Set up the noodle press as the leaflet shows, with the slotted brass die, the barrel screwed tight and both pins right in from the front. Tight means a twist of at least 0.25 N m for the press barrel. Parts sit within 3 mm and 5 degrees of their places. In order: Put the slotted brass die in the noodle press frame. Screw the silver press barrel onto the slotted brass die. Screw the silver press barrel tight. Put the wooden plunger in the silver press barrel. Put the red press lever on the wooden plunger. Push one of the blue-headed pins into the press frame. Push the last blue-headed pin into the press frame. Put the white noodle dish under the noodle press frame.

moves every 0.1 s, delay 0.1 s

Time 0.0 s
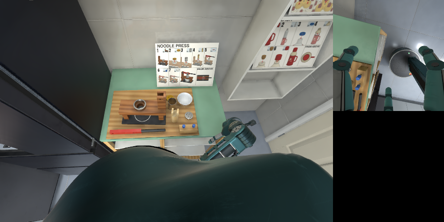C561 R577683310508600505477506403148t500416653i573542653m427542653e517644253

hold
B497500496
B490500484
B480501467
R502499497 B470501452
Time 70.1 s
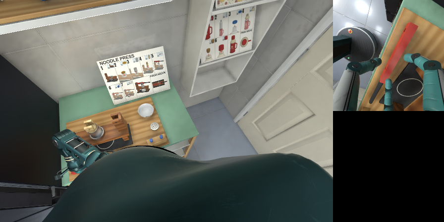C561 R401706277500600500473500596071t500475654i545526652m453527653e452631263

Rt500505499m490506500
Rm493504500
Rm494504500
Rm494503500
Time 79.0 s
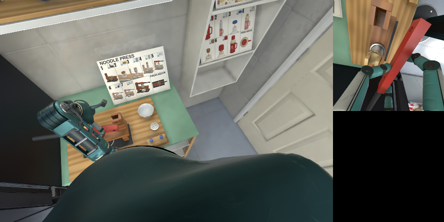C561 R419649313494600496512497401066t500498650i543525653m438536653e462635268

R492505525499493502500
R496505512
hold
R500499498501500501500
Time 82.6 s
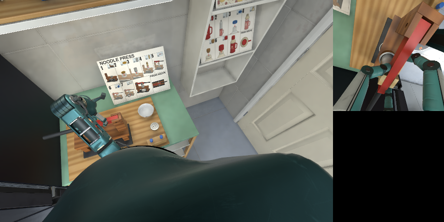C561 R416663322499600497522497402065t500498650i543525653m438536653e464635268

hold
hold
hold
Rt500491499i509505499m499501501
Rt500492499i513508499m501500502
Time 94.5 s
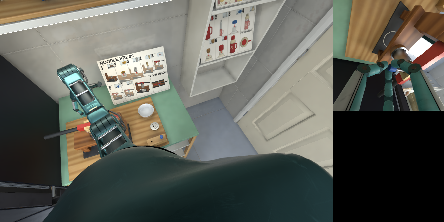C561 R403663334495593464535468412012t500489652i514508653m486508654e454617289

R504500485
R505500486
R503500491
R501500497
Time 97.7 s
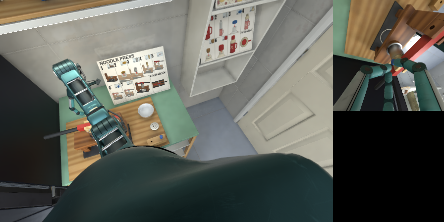C561 R406655332494594465534469411018t500494649i520511652m480511652e455618289

R519494492510507503500
R525492488513509504500
R529492485515510504500
R530492485515510505500i501500500
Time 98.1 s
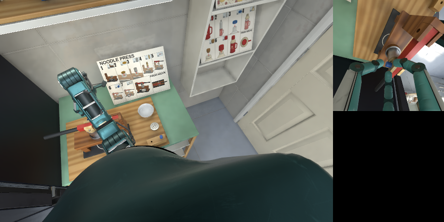C561 R415653329485598484524488404027t500478652i519511652m481511652e463630278

R532493485515511505500
R534495485515511504500
R535496484515511503500
R538496484515512503500
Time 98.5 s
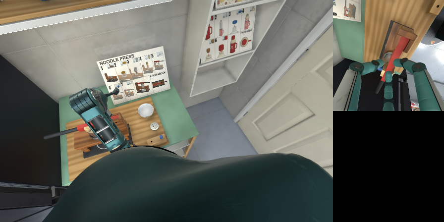C561 R429650323478597510508512401028t500478652i519511652m481511652e475641263

R541498483514512503500
R543501483514513502500
R544505485513514500500
R544510488512515498500
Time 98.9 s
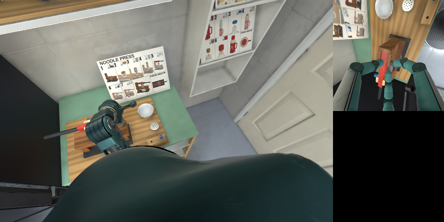C561 R447650317479592533489532406028t500478652i519511652m481511652e490647245

R542517492511515496500
R538523495511515494500
R533528497510515492500
R528530499510515491500
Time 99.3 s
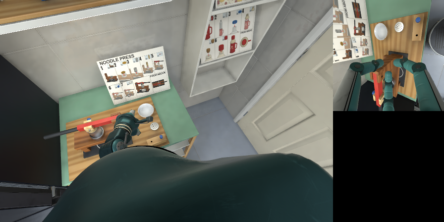C561 R464659315495586551472547416028t500478652i519511652m481511652e504647230

R525532499510514490500
R523534498510514489500
R521534497511513489500
R520533497512512489500
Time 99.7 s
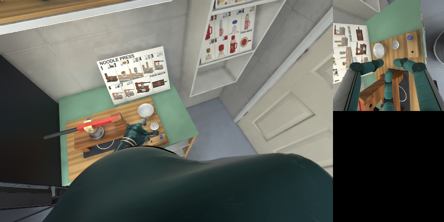C561 R474672315518576562465564431028t500478652i519511652m481511652e511645228

R519533496512510489500
R518532495513510489500
R517530495513509489500
R517529496513508488500
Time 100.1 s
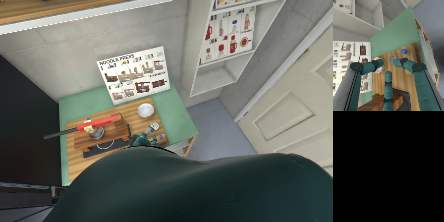C561 R483685313539559571469581450028t500478652i519511652m481511652e509646231

R516528497514506488500
R514525499513505490500
R511518500510503492500
R508511501506502494500
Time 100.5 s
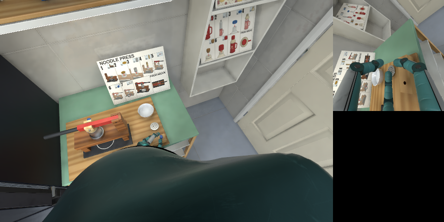C561 R489694313551538577479593469028t500478652i519511652m481511652e500647236

R504505500503501497500
hold
hold
hold
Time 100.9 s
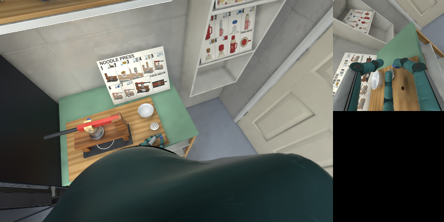C561 R490695313553534578481594472028t500478652i519511652m481511652e497647238

R503505503
R505510507
R506512509
R505511508
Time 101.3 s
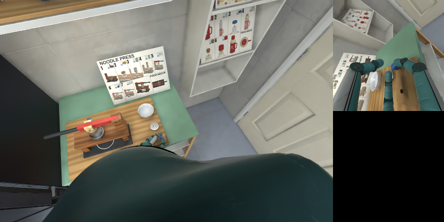C561 R492699315553534578481594472028t500478652i519511652m481511652e495647239

R504509506
R503507505
hold
R501502501
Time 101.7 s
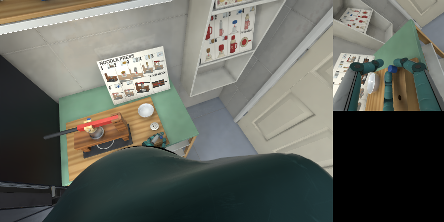C561 R494702317553534578481594472028t500478652i519511652m481511652e492647241

hold
hold
Rt500508500i493496500m507496500
Rt500510501
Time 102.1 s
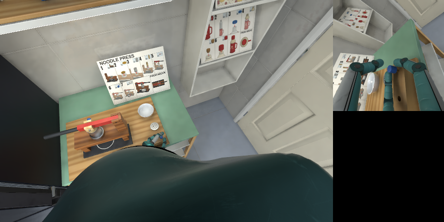C561 R494702317553534578481594472025t500480652i518511653m482511653e492647242

Rt500510500
Ri494497499m506497499
Ri491495498m509495498
Ri490494497m510494497
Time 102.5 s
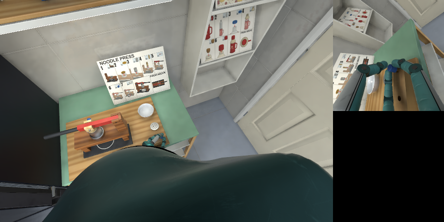C561 R493702317553534578481594472014t500489652i515509654m485509654e492647242

R500500500i489493495m512493494
Ri487492493m514492493
hold
hold
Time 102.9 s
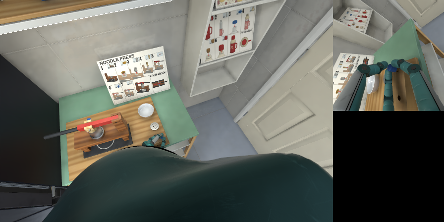C561 R493702317553534578481594472013t500490652i514508654m485508654e492647242

hold
R500490500
R500480500
R501474499
R500471499499501500500
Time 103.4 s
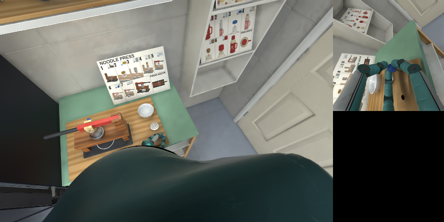C561 R493697317553535578481594471013t500490652i514508654m485508654e498647237

R496466502494502502500
R490461505488503505500
R481455510485504506500
R474453514483504506500
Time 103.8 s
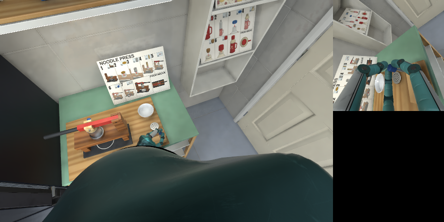C561 R491682318554546571475588461013t500490652i514508654m485508654e503647233

R469454518483503505500
R466456519483502505500
R463459520482502504500
R463461521481501503500
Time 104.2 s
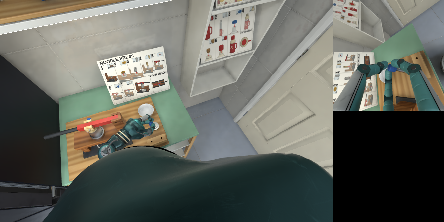C561 R477664325552567554466574441012t500490652i514508654m485508654e489647244

R463464521481499503500
R464467521481498503500
R466471520481497503500
R467475519481495502500
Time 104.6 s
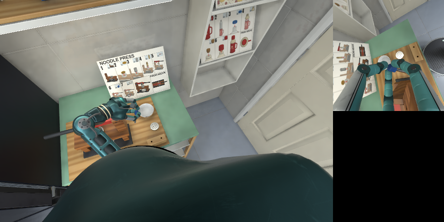C561 R461649333548581533464553423012t500490652i514508654m485508654e469639263

R470481518482493502500
R472486517482492502500
R475492516483491502500
R477497515484490502500
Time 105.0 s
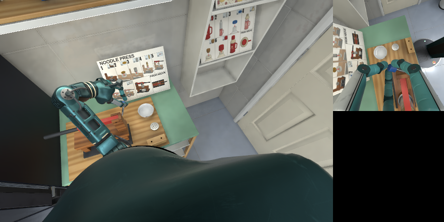C561 R449642340544589515472529409012t500490652i514508654m485508654e458628277

R479502514484489501500
R481506513484488501500
R483511512485488501500
R484515511485488500500
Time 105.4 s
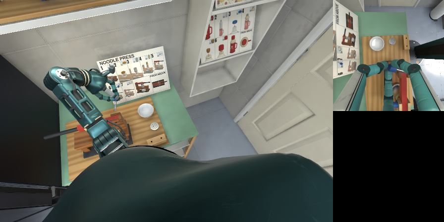C561 R440644345543590500487506401012t500490652i514508654m485508654e453620285

R486519510485488499500
R487523509485488499500
R487529507485488499500
R488532504487489499500
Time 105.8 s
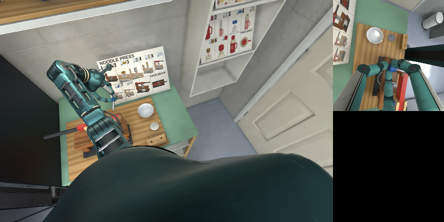C561 R434653349546588487504483402012t500490652i514508654m485508654e450612291

R492528500490491500500
R496520498493494501500
R498511499
hold
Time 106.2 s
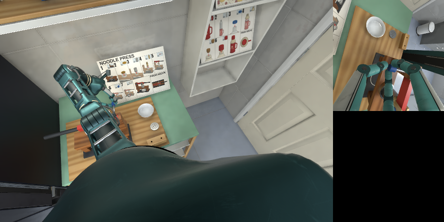C561 R431663349549585480515469406012t500490652i514508654m485508654e449607294

R500500500500500500500
hold
hold
R499500500501498501500
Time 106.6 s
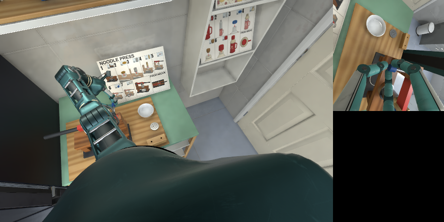C561 R431664349549585480515469406012t500490652i514508654m485508654e448607294

R499500498502497501500
R501499494
R503499490
R504500487
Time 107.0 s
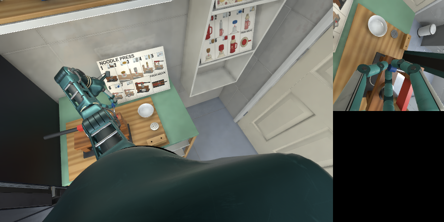C561 R431663347548586483518471406012t500490652i514508654m485508654e450612291

R505500486
R505500485
R505500484
R505500485
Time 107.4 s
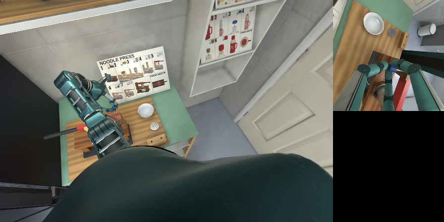C561 R433663341548586483518471406012t500490652i514508654m485508654e453619286

R504500486
R503500491
hold
hold
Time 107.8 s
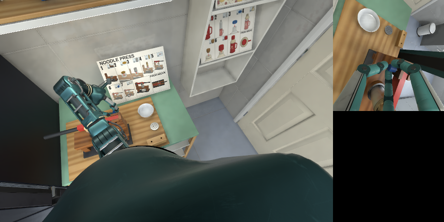C561 R434663337548586483518471406012t500490652i514508654m485508654e454622283

hold
hold
Rt500510496i506504500m496502500
Rm493504500
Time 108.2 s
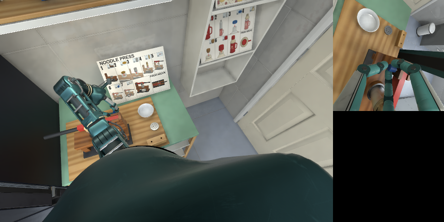C561 R435663337548586483518471406012t500490652i514508654m485508654e454622283

Ri506504499m493504500
Ri505503499
Ri501501500m499500500
Rt500501499i499500501m502499500
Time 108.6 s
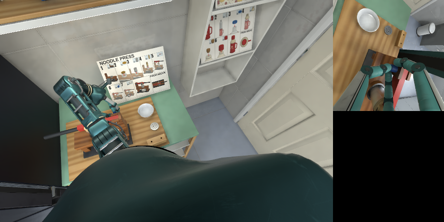C561 R435663337548586483518471406017t500499649i521512653m479512654e454622283

Ri498499501m503498500
hold
Rt500499500
Rt500498501
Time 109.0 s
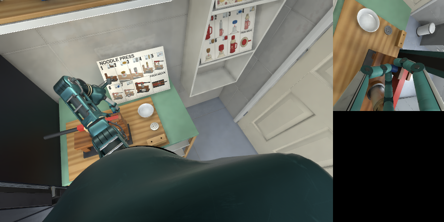C561 R434663337548586483518471406013t500499648i520511654m482511654e454622283

hold
Rt500501500
R499499500i500500499m499501499
R495492502
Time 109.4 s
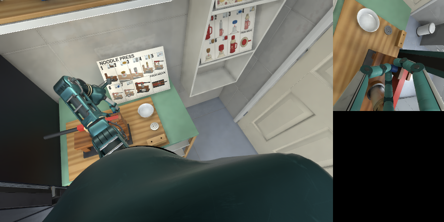C561 R434663337548586483518471406013t500499649i519511654m482511654e454622283

R491484504i501500499
R489482508m499501499
R489485510
R493491508
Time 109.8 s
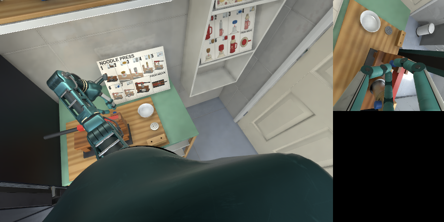C561 R430657340548586483518471406014t500499648i520512653m480511653e450616286

hold
hold
hold
R503501501502502502500t500480504i498499499m502499500
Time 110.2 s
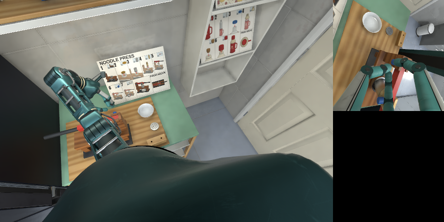C561 R430656340548586483518471406015t500499648i520512653m480511653e449615287

R505503503504505504500t500478504i499500499m501500500
R508504505506509507500
R510505507508512509500
R513506508509513510500
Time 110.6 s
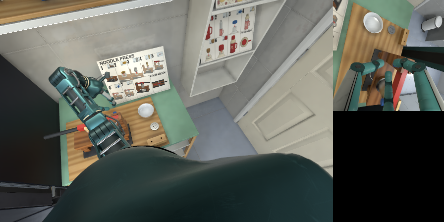C561 R432658342538591485509480402028t500478652i519511652m481511653e454619286

R514507507510513511500
R514508506510513511500
R513508505510514511500
R513508504509514510500
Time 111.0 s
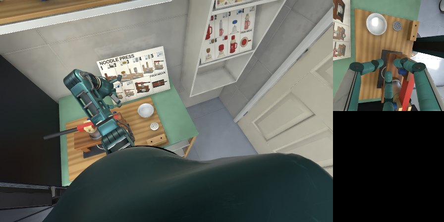C561 R437661346520598493491495401028t500477652i519511652m481511653e462627283

R513509504509513510500
R514510503509514510500
R514510502509514510500
R513510501508514510500
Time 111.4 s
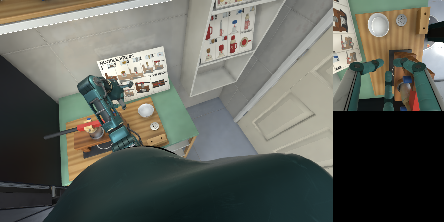C561 R443665347505600503472505404028t500477652i519511652m481511653e469633278

R513511501508514510500
R514511501508515510500
R514511501507515510500
R513512501506515510500
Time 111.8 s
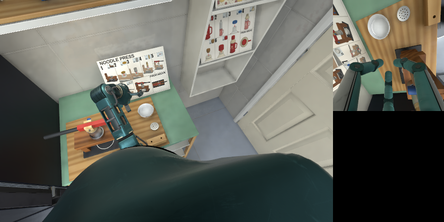C561 R448670348491598515451509413028t500477652i519511652m481511653e476638272

R514513501506516510500
R514513501505516510500
R514513501504516510500
R514513502503517510500
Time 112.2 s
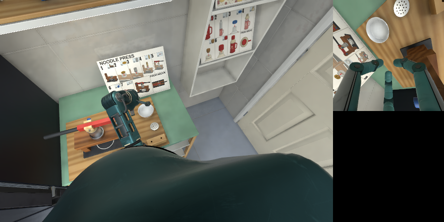C561 R453675349481595525431506428028t500477652i519511652m481511653e481642266

R514514502503517510500
R514514503502517510500
R514514503500517510500
R515514503499516510500
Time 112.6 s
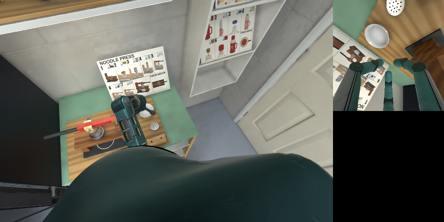C561 R459681350475591533415496448028t500477652i519511652m481511653e485643264

R515515503498516510500
R515515504497516510500
R514514505496516510500
R514514505496516510500
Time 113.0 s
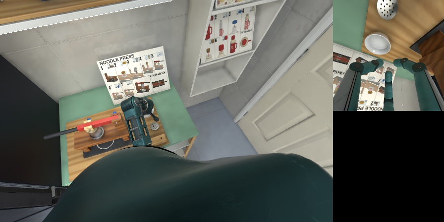C561 R465687352469588536407480469028t500477652i519511652m481511653e487643264

R514514505495516511500
R514514505494515511500
R514514506494515511500
R513514506494514512500
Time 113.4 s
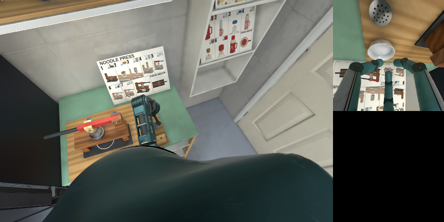C561 R471693355464586537407464493028t500477652i519511652m481511653e490642268

R512514505493514512500
R512513505492514512500
R511512505492513511500
R509512505492513511500
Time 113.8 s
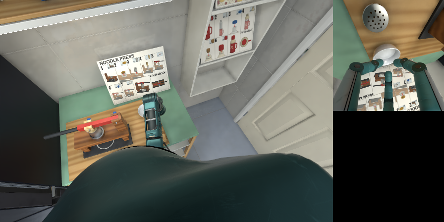C561 R476699357456582536416448516028t500477652i519511652m481511653e492640273

R507512504492513512500
R505511503493513512500
R504510502493512511500
R502507502494509509500
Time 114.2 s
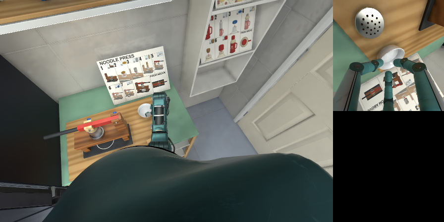C561 R478703358449578536431438537028t500477652i519511652m481511653e495637279

R502504501496506506500
R500501500498503503500
R500501499
hold
